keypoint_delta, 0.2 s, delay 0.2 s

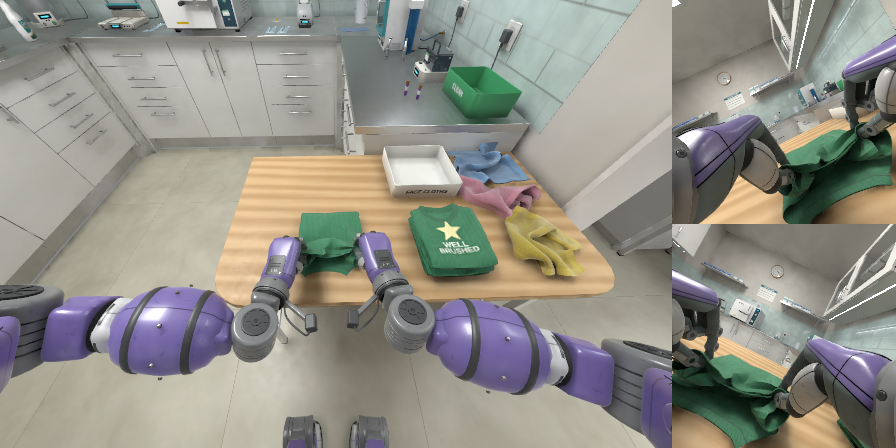R 51 460 292, -23 77 60, -3 -62 79, 0, tips 16 39 123, 17 54 124, 7 45 63, -10 43 56. L -79 463 285, 19 77 61, 3 62 -78, 0, tips 16 -38 123, 16 -54 124, 7 -45 63, -10 -43 56. Base. Head 0 52. Camera 1312, 0 78 62, 100 0 0

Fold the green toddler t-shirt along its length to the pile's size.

R499492507500504494500505495t501506498i501495498m500500500r500499500 L500492508500503494500504494t500492497i501508497m500500500r500500500 B500500500
